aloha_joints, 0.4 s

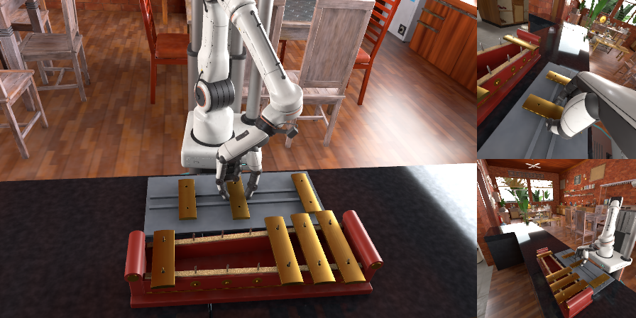R joints -35 -7 135 -67 77 127, 457 82 30, 31 5 -95, 13 -99 -1, 22, tips 22 36 177, 22 97 178, 9 61 102, -14 57 90, -30 56 82. Torso joints 346. Base. Camera 1158 18 711, -78 7 -62, 2 100 8
[-0.616, -0.124, 2.352, -1.167, 1.342, 2.215, 0.16, 0.022, 0.036, 0.177, 0.022, 0.097, 0.178, 0.009, 0.061, 0.102, -0.014, 0.057, 0.090, -0.030, 0.056, 0.082, 0.346, 0.000, 0.000, 0.000]

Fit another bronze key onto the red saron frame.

[-0.615, -0.169, 2.314, -1.171, 1.419, 2.124, 0.05, 0.025, 0.070, 0.166, 0.027, 0.064, 0.167, 0.009, 0.061, 0.096, -0.014, 0.058, 0.084, -0.029, 0.058, 0.076, 0.347, 0.000, 0.000, 0.000]
